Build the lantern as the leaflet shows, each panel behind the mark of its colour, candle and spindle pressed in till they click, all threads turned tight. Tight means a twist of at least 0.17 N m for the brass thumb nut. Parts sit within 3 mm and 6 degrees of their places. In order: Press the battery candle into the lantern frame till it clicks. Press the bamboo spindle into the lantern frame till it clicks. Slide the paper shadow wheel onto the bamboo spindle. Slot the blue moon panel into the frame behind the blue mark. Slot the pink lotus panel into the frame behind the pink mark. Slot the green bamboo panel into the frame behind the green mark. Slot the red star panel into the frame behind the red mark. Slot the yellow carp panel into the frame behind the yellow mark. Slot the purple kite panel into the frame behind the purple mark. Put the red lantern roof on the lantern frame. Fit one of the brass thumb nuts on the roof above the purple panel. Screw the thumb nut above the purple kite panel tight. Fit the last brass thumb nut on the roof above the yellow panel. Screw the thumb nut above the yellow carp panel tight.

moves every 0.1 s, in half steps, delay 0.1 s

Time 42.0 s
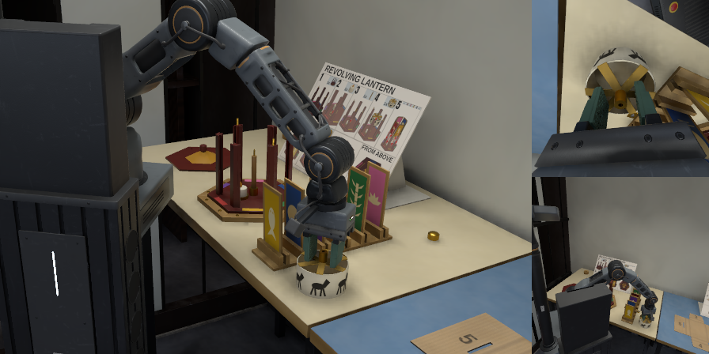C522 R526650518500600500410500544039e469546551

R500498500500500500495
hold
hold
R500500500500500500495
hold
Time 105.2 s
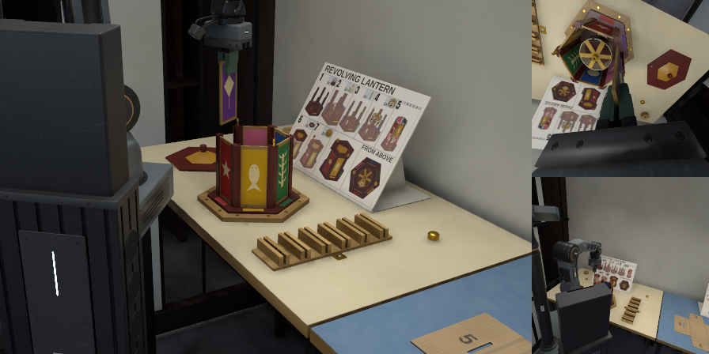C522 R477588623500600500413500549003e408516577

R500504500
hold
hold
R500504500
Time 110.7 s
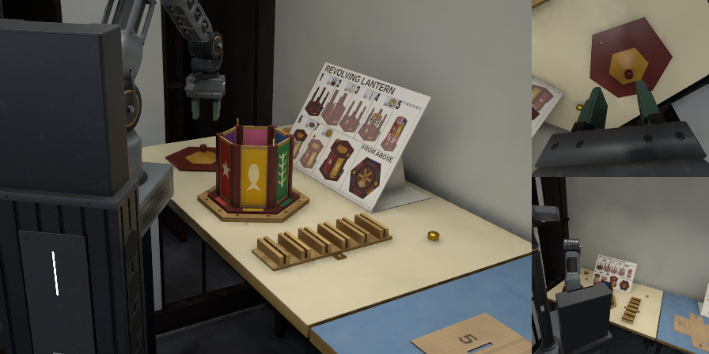C522 R458634681501600500400501508044e432529621

R490564526500490500500
R496544511500494500500
R498522502
R500508500
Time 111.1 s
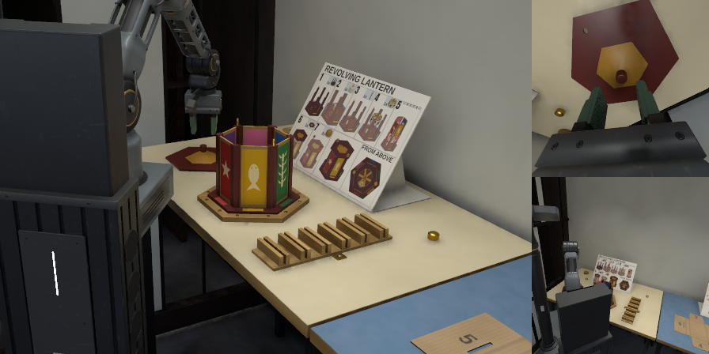C522 R456644685501600500400501502044e434535628

hold
hold
R500524498
R497546496
R497550496
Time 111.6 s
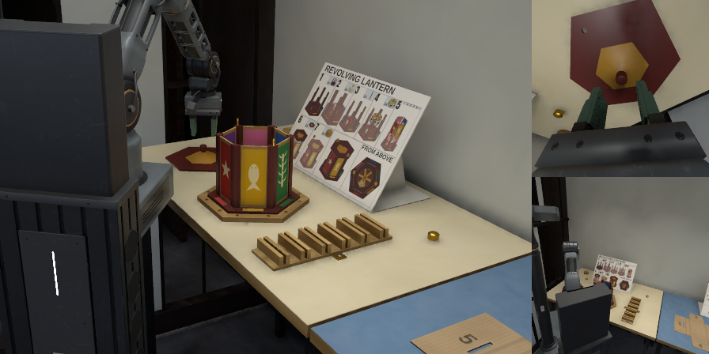C522 R456649685501600500400501503044e434537631

R498540498
R500530500
R500522502
R500514500
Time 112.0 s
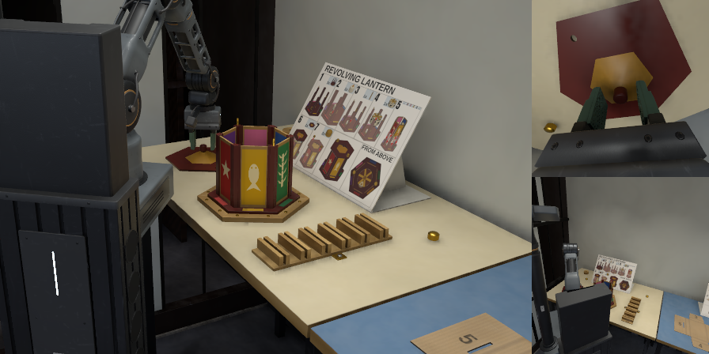C522 R456656684501600500400501502044e436541634

hold
hold
hold
R500500500502500502460
R500500500502500502460
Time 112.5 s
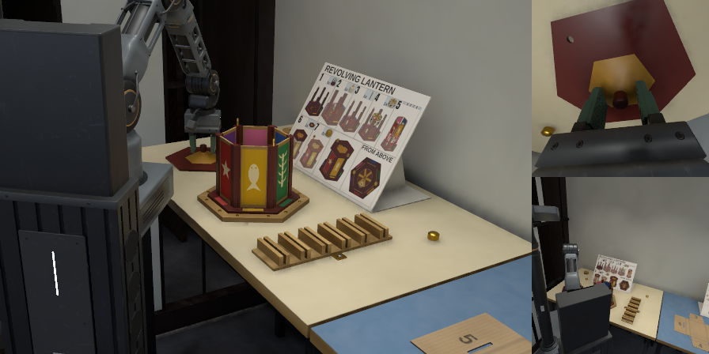C522 R456657684500600500400500502044e436541634

R502498500500500500460
R500498500500500498460
R500500500500500500500
hold
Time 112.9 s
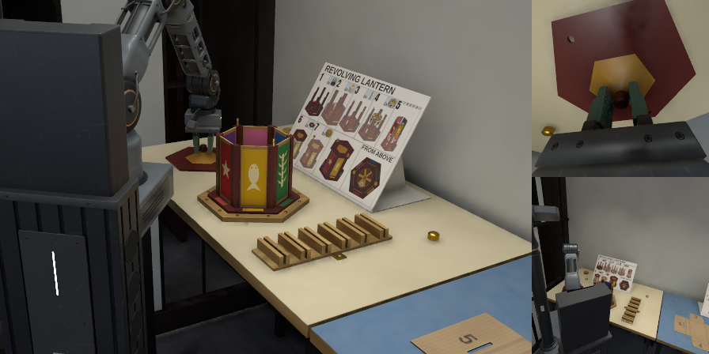C522 R456657684500600501400500502019e436541634

hold
hold
R500484500
R500456500
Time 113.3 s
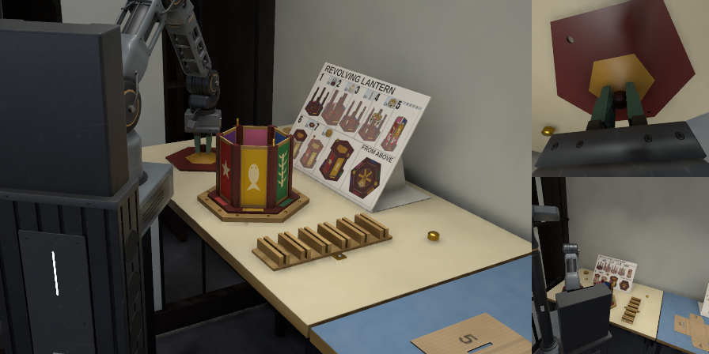C522 R456654684500600500400500502018e436540634

R500424500
R500400498
R503390493500498500500
R507390484
